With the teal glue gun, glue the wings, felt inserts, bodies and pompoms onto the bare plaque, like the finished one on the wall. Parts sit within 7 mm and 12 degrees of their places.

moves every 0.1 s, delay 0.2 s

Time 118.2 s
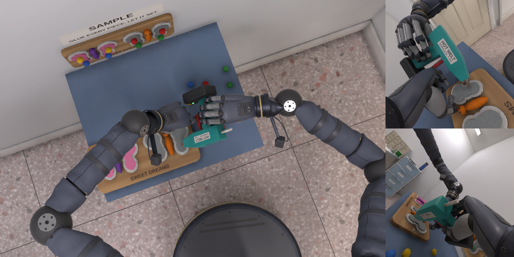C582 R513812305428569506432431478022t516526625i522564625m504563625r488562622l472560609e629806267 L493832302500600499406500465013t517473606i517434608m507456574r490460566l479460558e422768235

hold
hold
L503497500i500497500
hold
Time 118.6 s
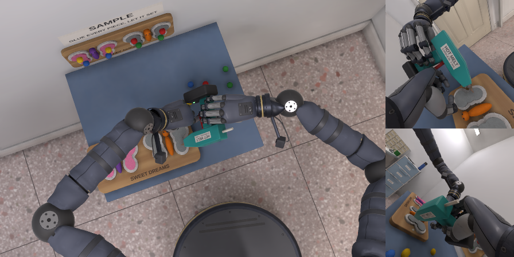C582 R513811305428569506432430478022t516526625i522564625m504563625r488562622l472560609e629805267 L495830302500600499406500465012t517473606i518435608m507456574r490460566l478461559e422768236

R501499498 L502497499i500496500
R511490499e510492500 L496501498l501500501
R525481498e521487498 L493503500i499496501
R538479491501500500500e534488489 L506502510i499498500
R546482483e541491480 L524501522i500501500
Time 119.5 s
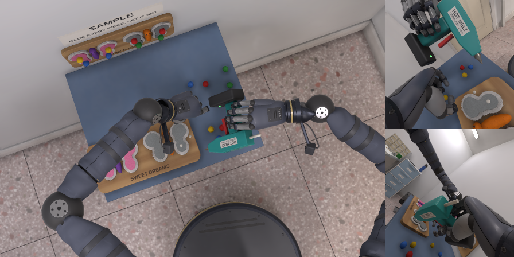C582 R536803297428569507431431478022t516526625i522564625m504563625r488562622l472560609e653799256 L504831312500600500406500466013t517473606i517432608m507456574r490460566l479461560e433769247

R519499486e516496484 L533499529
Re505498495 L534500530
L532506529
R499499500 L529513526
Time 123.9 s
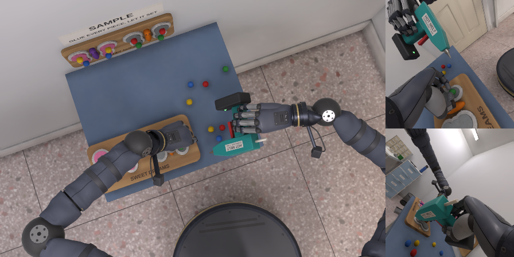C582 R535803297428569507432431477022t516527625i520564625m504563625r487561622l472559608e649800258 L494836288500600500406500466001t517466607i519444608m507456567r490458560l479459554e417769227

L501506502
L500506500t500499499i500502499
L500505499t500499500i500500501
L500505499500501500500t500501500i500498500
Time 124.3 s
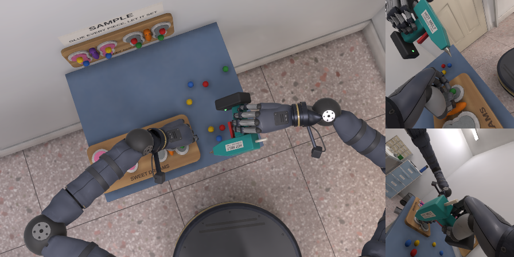C582 R535803297428569507432431477022t516527625i520564625m504563625r487561622l472559608e649800258 L494838289500600500406500466001t517466606i519444608m507456568r490458560l479459554e418769228

Lt500503500i500497500
Lt500505501i499496500
Lt500508501i499491500m500500502r500501502l500501501
Lt500506501i499493500m500501504r500502503l500502503
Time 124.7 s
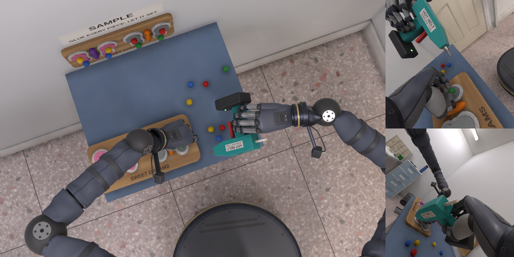C582 R535803297428569507432431477022t516527625i520564625m504563625r487561622l472559608e649800258 L494839289500600500406500467004t517468606i519441608m507456568r490458560l479459554e418770229

Lt500501500m500501505r500501505l500501504
R495499506500499500500 L500494500i500499500l500500504
R485499519 L500484500m499500503r500500502l501500502
R476501529501499500500 L496482508t500500499i500499499r500500502l501500502
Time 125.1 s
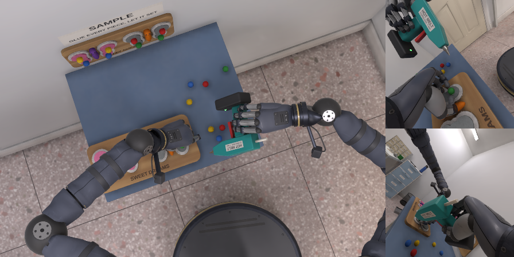C582 R535803297428569507432431477022t516527625i520564625m504563625r487561622l472559608e649800258 L494839289500600500406500467013t517474607i517434608m507457571r490460563l478461557e418770229

R473502532501499500500t497533487i500484495l499499500e465499523 L488489523
R472505529e465498521 L483494537500499500500
R471509524501499500500 L480495545
R471514515 L488497540e516501523
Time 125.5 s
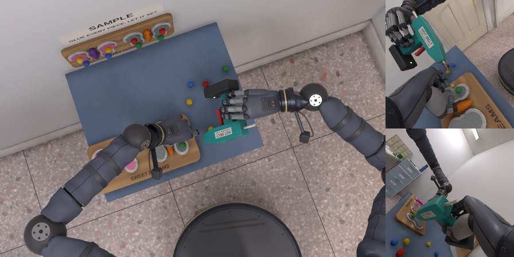C582 R524804310428569505432431475022t516527625i521564625m504563625r487561622l471559609e633801268 L491833296500600500406500467012t517473606i518433607m506457574r490460566l479461560e419769231

R474517506501499500500l501500500 L505502528
R482514501 L516500516
R493506499 L517493507
L513488503
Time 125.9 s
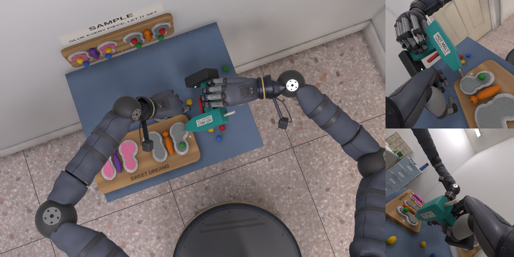C582 R512811315428569504432431473022t515527625i521564625m504563625r487561622l471560609e621803271 L489833311500600499406500466013t517473606i517433607m506457574r490460566l479461560e426770240

L509490501
L506493500
Li499499501
R498501498 Li499498501
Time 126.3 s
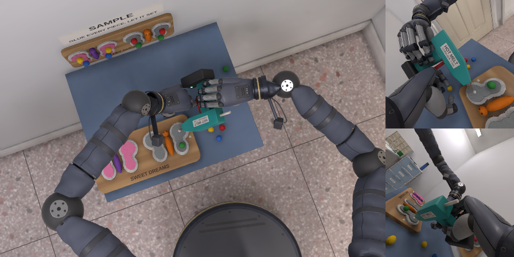C582 R512812316428569505432431474022t515527625i521564625m504563625r487561622l472560609e621804271 L493830313500600500406500466012t517473606i518434607m506457574r490460566l479461560e427769242

hold
hold
R511490499 L496500498
R524481499 L494503496i499497500
R533479497500500500500e528489496 L511502492500495500500i500498500
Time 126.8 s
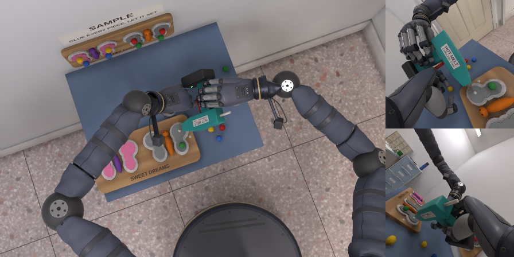C582 R512811316428569505432431474022t515527625i521564625m504563625r487561622l472560609e622803271 L493830313500600500406500466012t517473606i517434608m506457574r490460566l479461560e427769241

R536483493 L533500488500490500500i500500499
R538488489 L546499486500489500500e508485510
R538494485 L550500485500489500500i500501500
R537497484499500500500 L548505486500488500500
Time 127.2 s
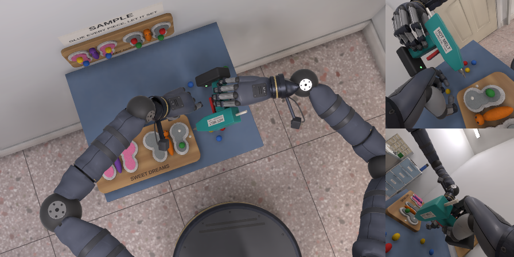C582 R526804314428569505432432474022t515527625i521564625m504563625r487561622l472560609e635800268 L501831309500600500410500457013t517473606i517432608m506457574r490460566l479461560e428766243

R536498484 L545512487500488500500
R535499483e531496479 L533520490500488500500
R533499484e528495479 L520523493500489500500
R520498490e516497487 L509515496500493499500
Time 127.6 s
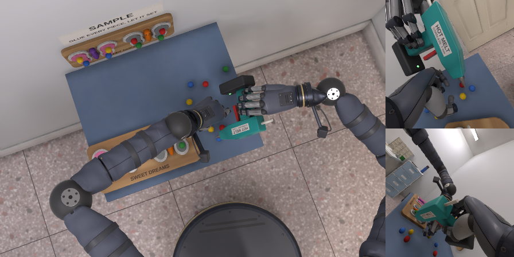C582 R542803307428569505432431475022t515527625i521564625m504563625r487561622l472560609e649799259 L521835304500600500418500443013t517473606i517432608m506457574r490460566l479461560e437763251

R506498497e505499496 L502505499
hold
L499500500
hold
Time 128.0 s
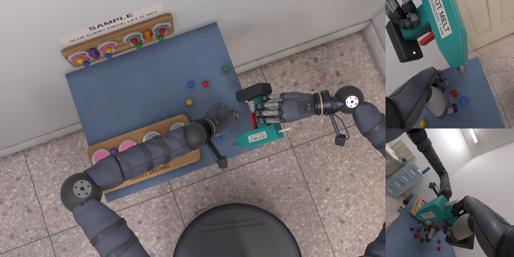C582 R550803304428569505432431475022t515527625i521564625m504563625r487561622l472560609e653799255 L525840302500600500423500436013t517473606i517432608m506457574r490460566l479461560e438765252

R501499499
hold
R501499499 L500500499
L500500499
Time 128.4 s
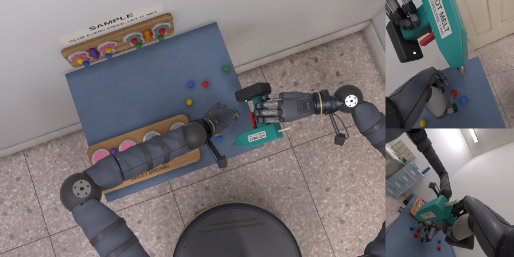C582 R549803304428569504432431475022t515527625i521564625m504563625r487561622l472560609e653799255 L525840302500600500423500436013t517473606i517432608m506457574r490460566l479461560e438766252

hold
hold
L500507500
L500513500t500496500i500504500
L500511499500500501500i500505500
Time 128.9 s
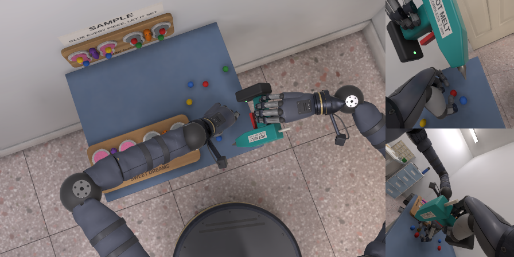C582 R550803304428570504432431475022t515527625i521564625m504563625r487561622l472560609e654799255 L525841302500600500423500436013t517473606i517432608m506457574r490460566l479461560e438766252

L499504500i500505500
Lt500498501i501505500
Lt500498500i501506499
L500500499i501506500
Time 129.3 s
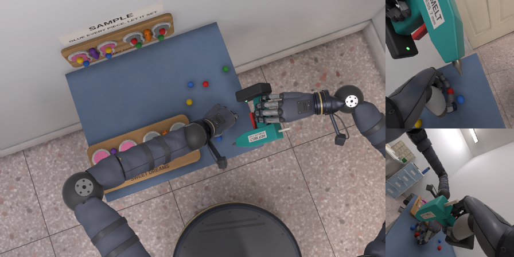C582 R550803304428570504432431475022t515527625i521564625m504563625r487561622l472560609e654799255 L524844302499600500423499436007t517469606i518437608m506457574r490460566l479461560e439768253

Lt500497500i500505500
L500499500t500500499i500501499l500500499
L500492500t501497498i501503497m500500497r500500497l500500498
L499484500l501500497
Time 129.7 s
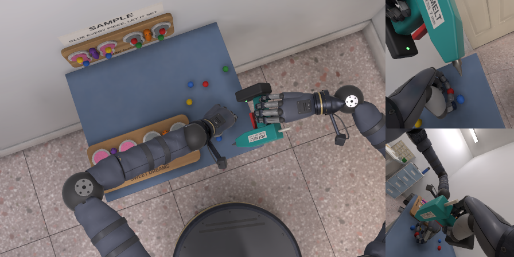C582 R550803304428570504432431475022t515527625i521564625m504563625r487561622l472560609e654799255 L524844302500600500423500436004t517468607i518441609m506457574r490460566l479461560e439768253

Re500499500 L497472499501504500500t501495498i501505498m501500497r500500497e495481496
R498498499 L492464498500508500500m501500497r500500497l501500497e492476493
R487499500 L480470497500509500500m500500497r500500497e483484485
R474499502 L467482497500509499500m500500497l500500498e475495477
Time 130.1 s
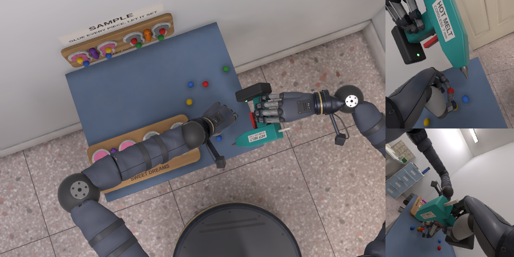C582 R549803304428569504432431475022t515527625i521564625m504563625r487561622l472560609e653798255 L523833302499600500420500440003t518467606i519441608m507457570r490460563l479461557e437761251

R466498503 L459493496500510499500m500500497r500500497l500500498e476503476
R464497504 L457498496500510500500
R466498503m501492497l499498500 L458504495500510500500m500500497r500499497l500499498
R467498503e477500514 L461509495500510500500
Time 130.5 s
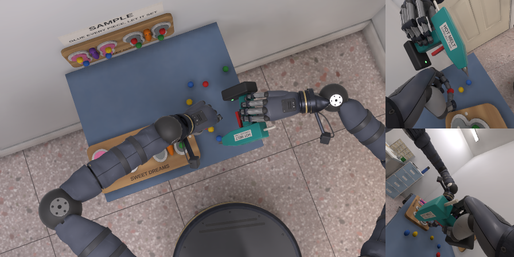C582 R536803305428570504432431475022t515527625i521564625m504563625r487561622l472560609e645800262 L506829301500600501412501452002t518466606i519442608m507457567r490460559l479461554e426761240

R467498503500501501500e477499513 L469516496500509501500t500496499i501506498m500499498r500499498l500499498
R470499502l500500499e479499511 L478520498500509501500
R483499501 L488514499
Lt500496498m500499498r499499499l500499499
